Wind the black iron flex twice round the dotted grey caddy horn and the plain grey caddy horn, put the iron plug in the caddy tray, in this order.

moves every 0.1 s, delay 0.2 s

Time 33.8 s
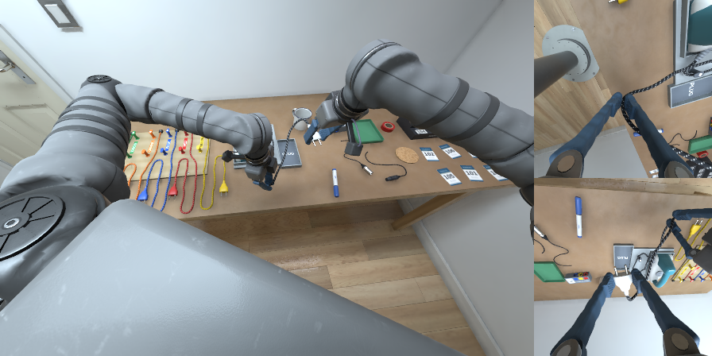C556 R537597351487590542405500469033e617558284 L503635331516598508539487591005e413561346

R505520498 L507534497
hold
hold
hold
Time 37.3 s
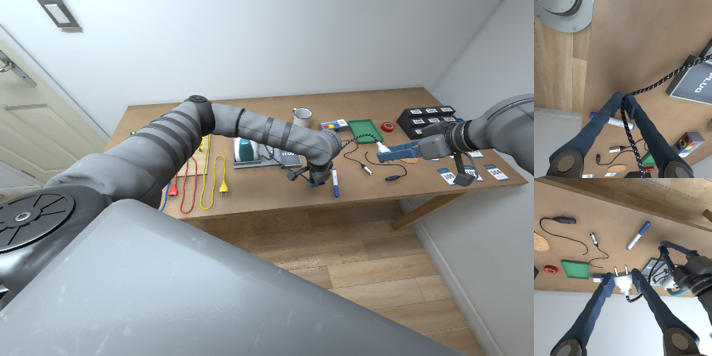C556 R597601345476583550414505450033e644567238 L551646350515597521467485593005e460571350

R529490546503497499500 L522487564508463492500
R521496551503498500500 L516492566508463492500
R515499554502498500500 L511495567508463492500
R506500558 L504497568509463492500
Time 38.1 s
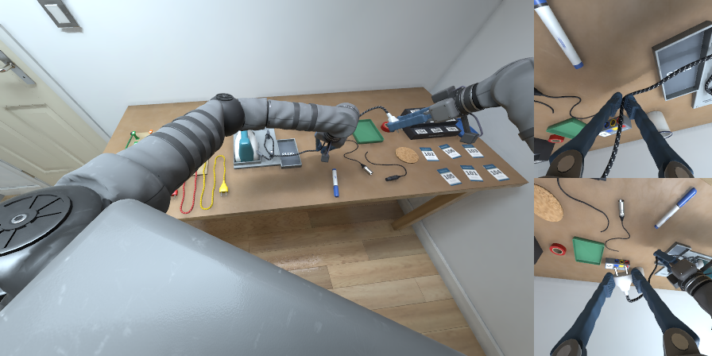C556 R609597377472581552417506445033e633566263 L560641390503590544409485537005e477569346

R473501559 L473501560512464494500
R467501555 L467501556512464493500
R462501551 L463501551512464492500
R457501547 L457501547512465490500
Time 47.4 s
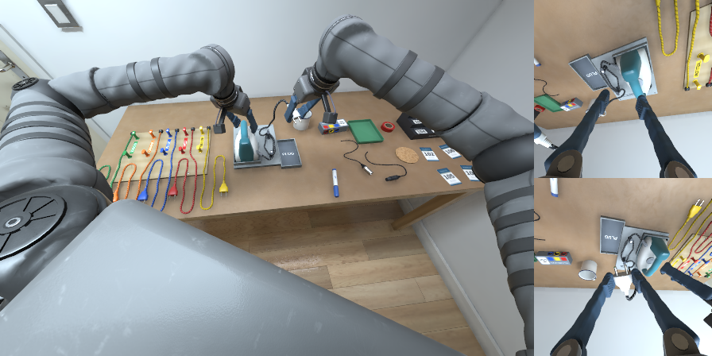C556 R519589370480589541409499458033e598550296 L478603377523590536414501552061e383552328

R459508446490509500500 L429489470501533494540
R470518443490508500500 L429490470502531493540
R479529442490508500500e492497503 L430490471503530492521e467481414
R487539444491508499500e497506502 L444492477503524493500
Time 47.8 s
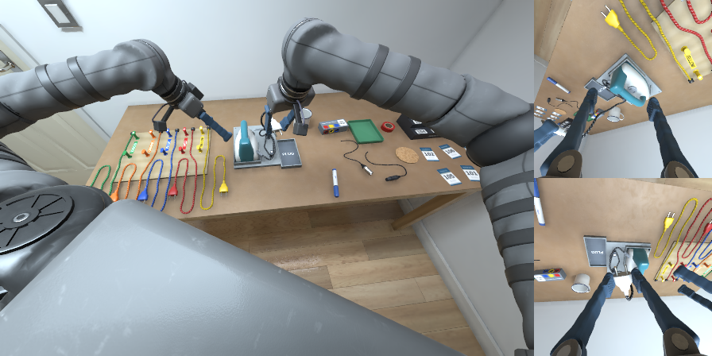C556 R505591355484593534406495467033e592543299 L456599367540588525439505579112e364545300

R492545446491508499500 L466494486
R495550450491508499500
R498555455490509499500
R501558460490509498500 L499500499500501500500
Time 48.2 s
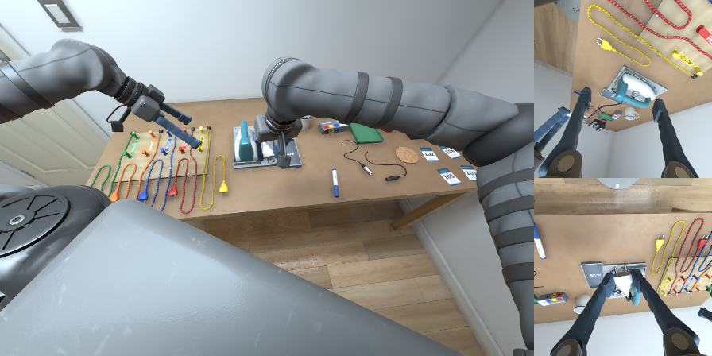C556 R502604338487596526403494476033e591545300 L442597362550585519457506590120e358542283

R503560465491509498500e497530500
R506560469493507498500e500535498
R507560472495505499500e503540495
R509558475497503499500
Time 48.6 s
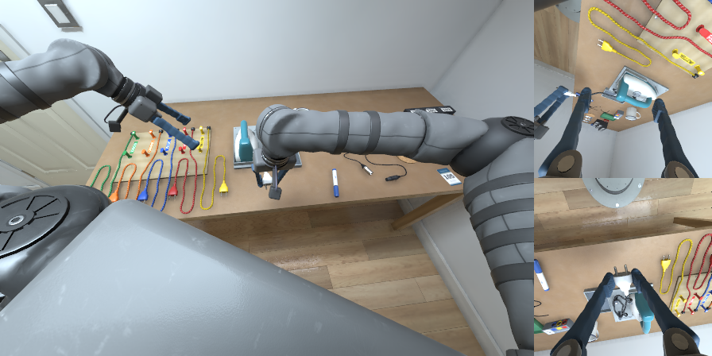C556 R502623326491598518401494486033e590553300 L441597361550585518458506590120e358542283

R510556478
R511552482
R511548484
R508536488
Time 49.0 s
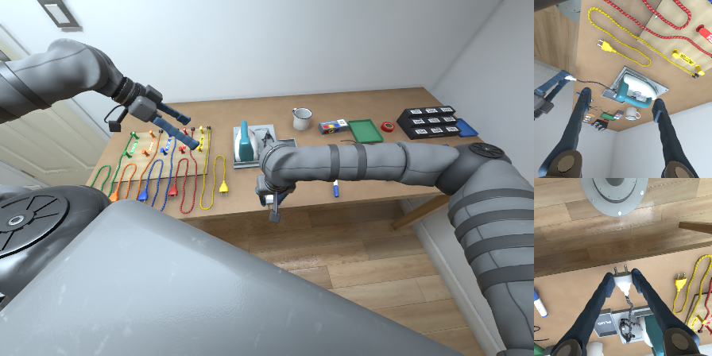C556 R505641319493599515401494489033e592565297 L441597361550585518458506590120e358542283

hold
R502509496
hold
hold
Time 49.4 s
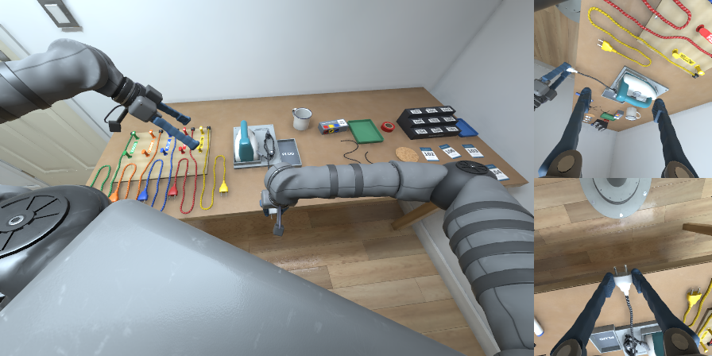C556 R507650316493598516401494489033e593572295 L441597361550585518458506590120e358542283

hold
R520501504
R540503510500500499500e533501484
R557503517500500498500e544499477 L500500500
R563502521500500497500
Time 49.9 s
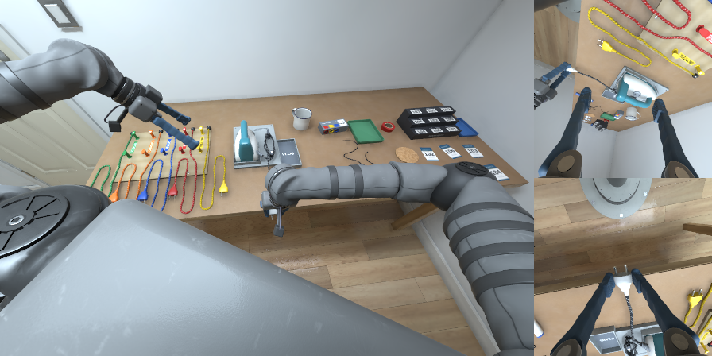C556 R509650317493598516401495489033e597572293 L441597361550585518458506590120e358542283

R563500526501500497500
R561498531501501497500
R557496537501501497500
R552493543
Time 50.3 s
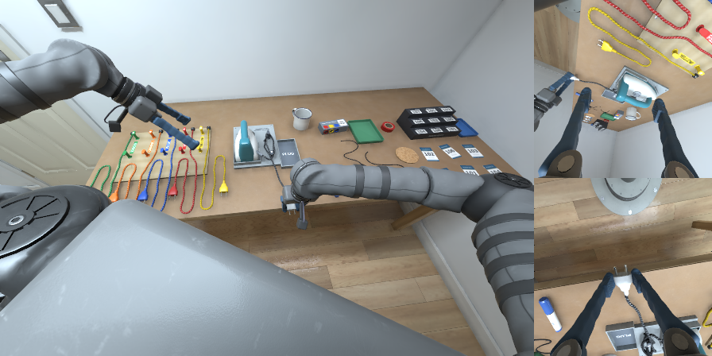C556 R528651323495599516401497489033e611571285 L441597361550585518458506590120e358542283

R546489548500500497500
R540486553
R533485557
R528487560
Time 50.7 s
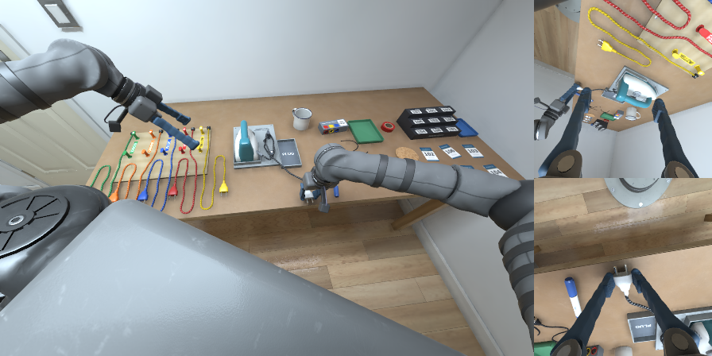C556 R545649337498599516401499489033e616567283 L441597361550585518458506590120e358542283

R522489563501501499500
R516492565
R507494566
R497496566
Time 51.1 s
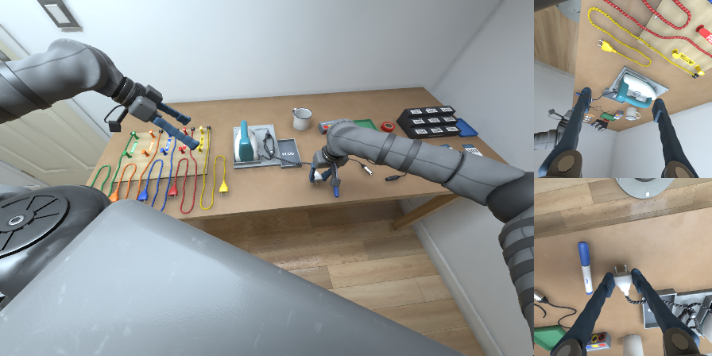C556 R553645355499599516401500489033e610565287 L441597362550585518458505590120e358542283

R486498565
R475499561
R463500553503500500500
R454502542504500501500
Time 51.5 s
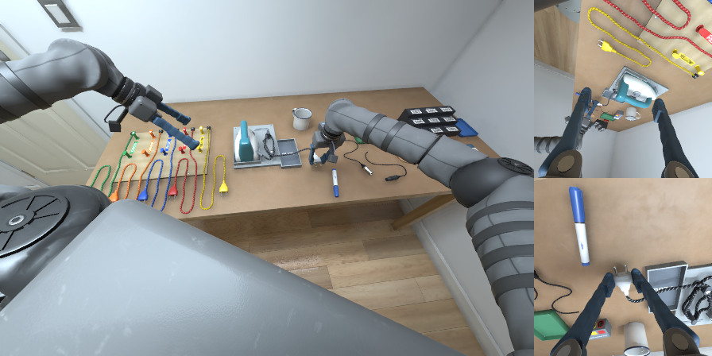C556 R553644376499599515401500489033e593566297 L441597362550585518458505590120e358542283

R447505528506500502500
R446509517507500502500
R452514511506500502500
R460519510505500501500
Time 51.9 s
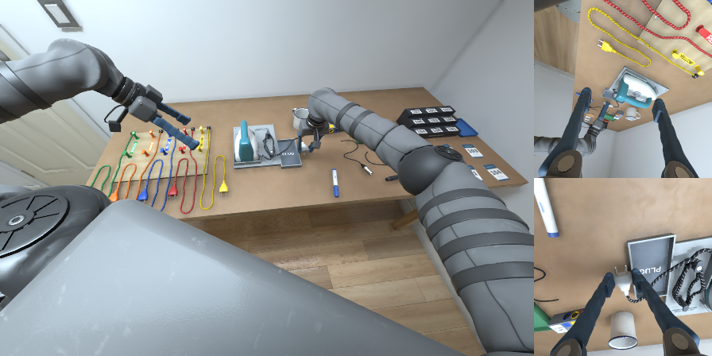C556 R539644389497598518401499489033e574568302 L441597362550585518458506590120e358542283

R473522509
R483523508
R492516506
R496510503
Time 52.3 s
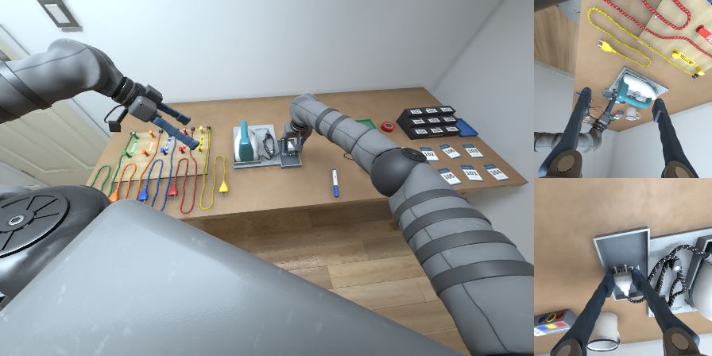C556 R528650392496597523401498490033e563571302 L441597361550585518458506590120e358542283

hold
hold
hold
hold
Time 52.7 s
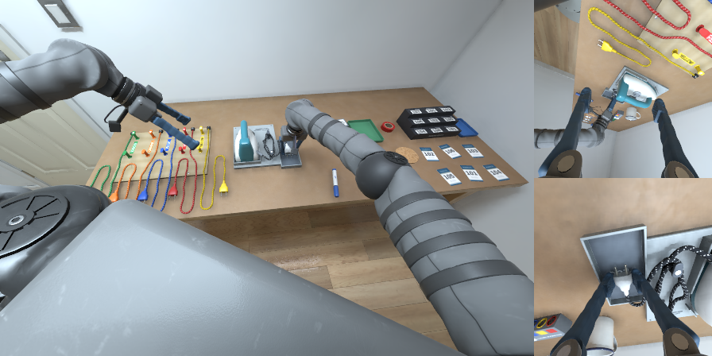C556 R526653393496597524401499490033e560573302 L441597361550585518458506590120e358542283

hold
R500500500499499500516
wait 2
R500501500500500500500
R500500500
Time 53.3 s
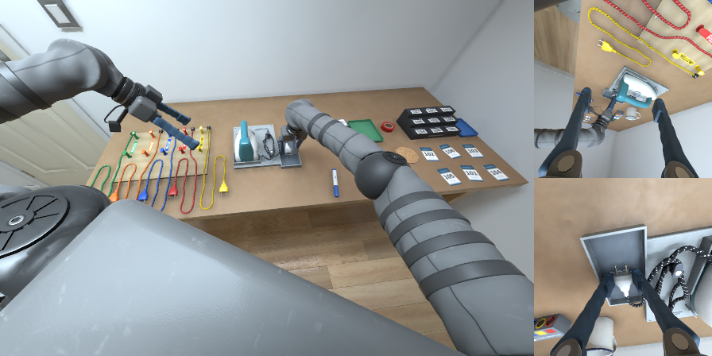C556 R526653393496597523401499489050e559572302 L441597362550585518458506590120e358542283

R500490498
R501476496
R501464494e529481503
R501457494
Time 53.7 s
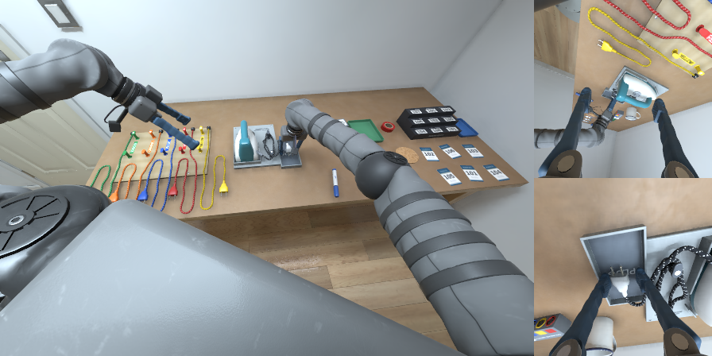C556 R526651393496597524401499489049e562572302 L441597361550585518458506590120e358542283

R501453493
R501448494499500500540
R503443489499500501540
R506440483499500501540
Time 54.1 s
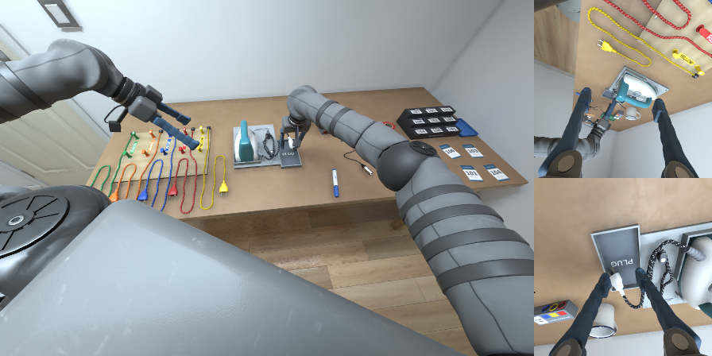C556 R527637391496597524401499489049e570564303 L441597361550585518458506590120e358542283

R513443470499500500540e548467493
R520450458499500500540e558467487
R526458447499500500516
R531465441
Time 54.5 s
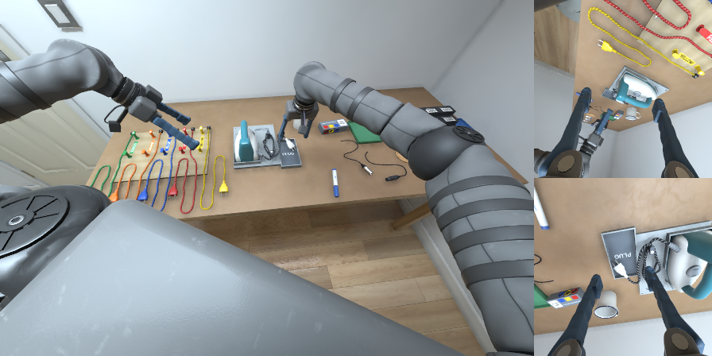C556 R529619384496597524401498489089e584554302 L441597361550585518458506590120e358542283

R532468438
R532469439
R524476453
R515486471
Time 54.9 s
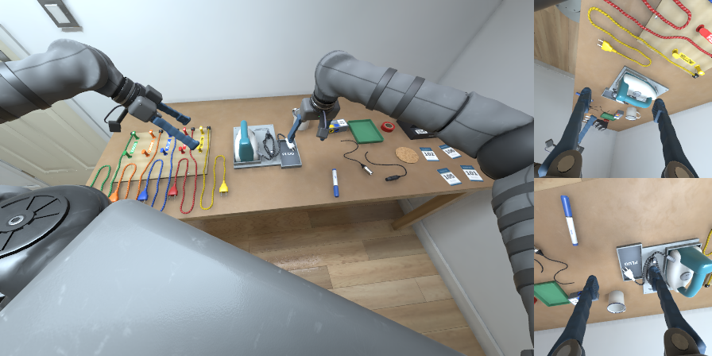C556 R539608365496597525401498489100e604546293 L441597361550585518458506590120e358542283

hold
hold
hold
hold
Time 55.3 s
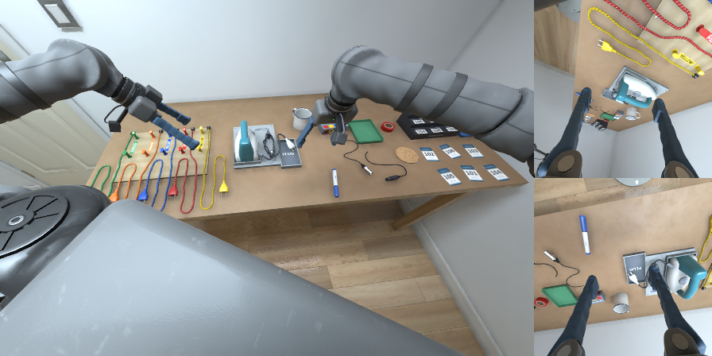C556 R542604358496597524401498489100e610543290 L441597361550585518458506590120e358542283

R494511518501500500460
R489522536503500500460
R484532551505500500460
R482536557506500500500
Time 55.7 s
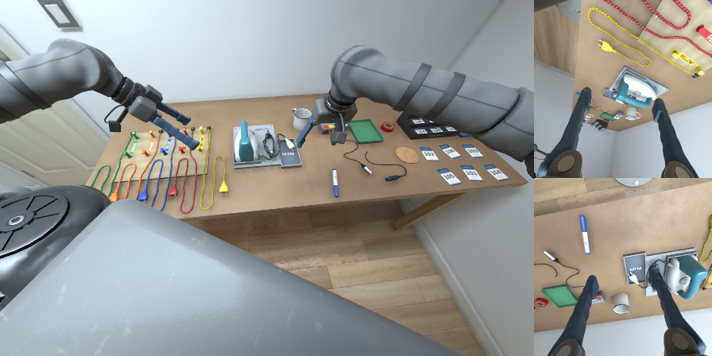C556 R541606362496597524401498489100e607545292 L441597362550585518458505590120e358542283

R482538558507500501500
R483540558507500501460
R484542555507500501460
R484542552507500500460
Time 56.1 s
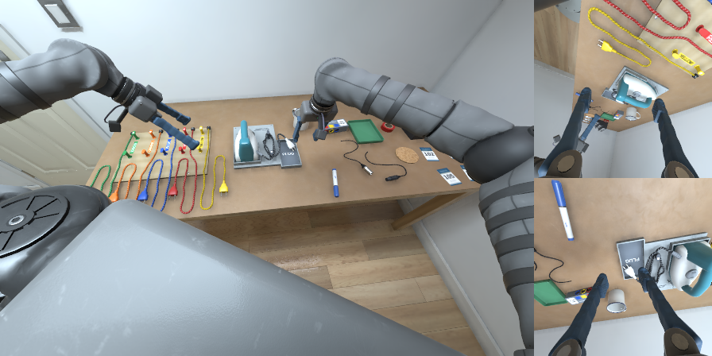C556 R536618380495596529401498489060e594555298 L441597362550585518458505590120e358542283

R486542547506500500460
R487542542506500500500
R490541534505500500460
R492540527504500500480
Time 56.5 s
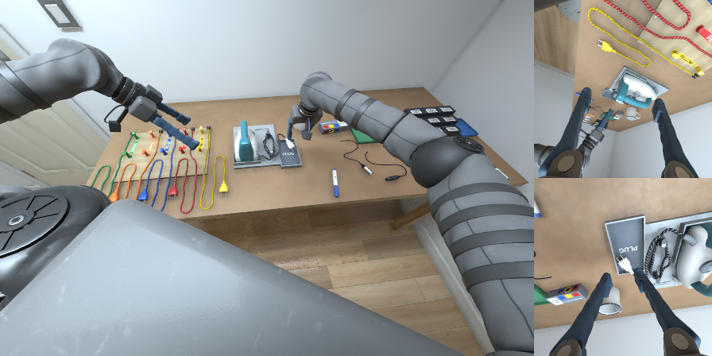C556 R531631395494594533401498489020e578563302 L441597361550585518458506590120e358542283

R495537519
R497534511
R499529506
R500523503
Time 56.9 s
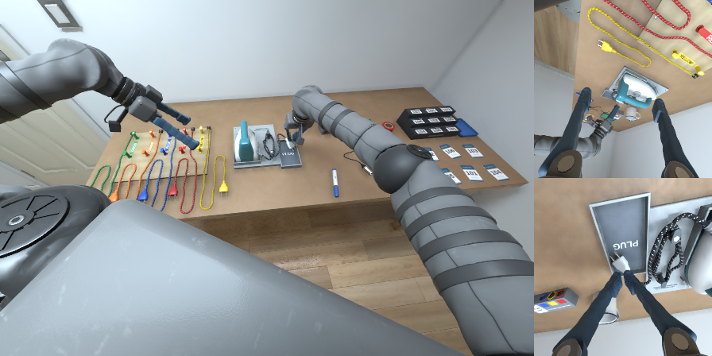C556 R529643402494593535401498489000e565569303 L441597361550585518458506590120e358542283

R500515502
hold
hold
R500501500501500500500
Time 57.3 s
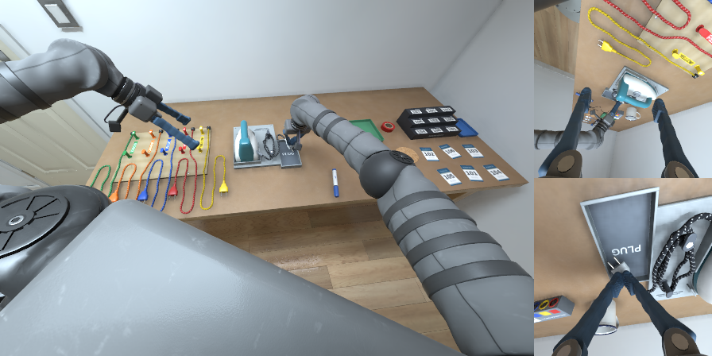C556 R529649403494593536401498489000e561572302 L441597361550585518458506590120e358542283

hold
hold
hold
R500491500
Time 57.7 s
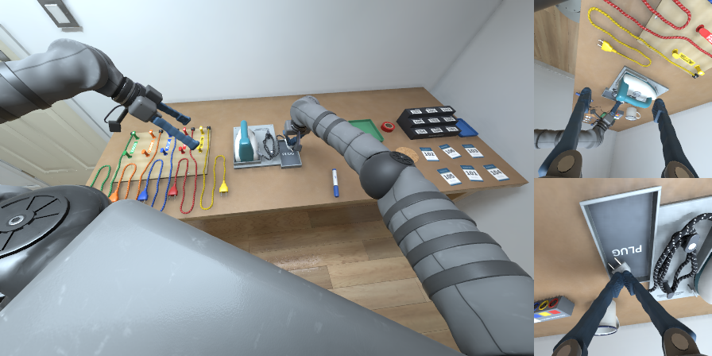C556 R529649403494593537401498489000e562572302 L441597361550585518458506590120e358542283

R500481500
R500470499
R500465496500500500540
R500460491500500500540e528479502
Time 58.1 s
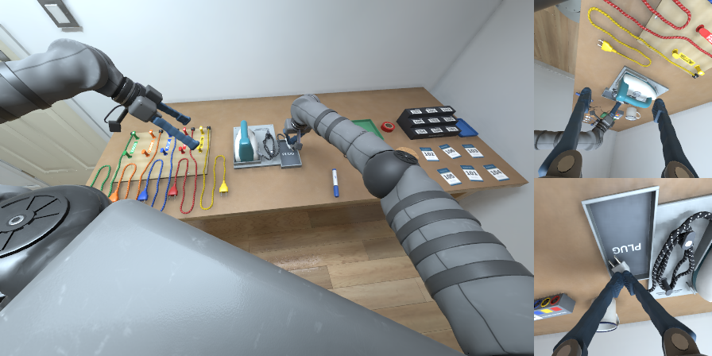C556 R529644403494593537401498489000e565571302 L441597361550585518458506590120e358542283

R503456486500500500540
R507452477499500500540
R514451469499500500540
R522453462499500500540
